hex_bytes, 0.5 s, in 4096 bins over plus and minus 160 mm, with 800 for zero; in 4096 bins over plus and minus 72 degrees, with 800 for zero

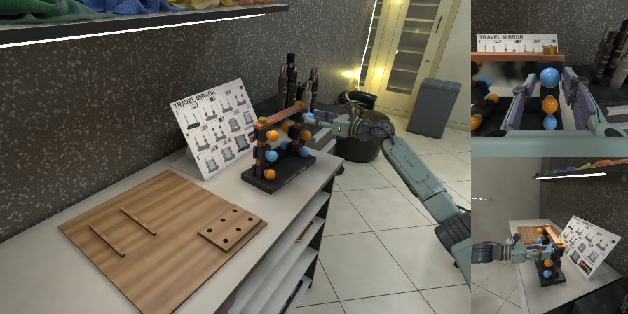R 291 423 1019, -73 8 68, 68 0 73, 48. Base. Camera 625, 1 50 87, 100 -1 0

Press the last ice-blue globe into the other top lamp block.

8697FE4B17FB801801402800800800
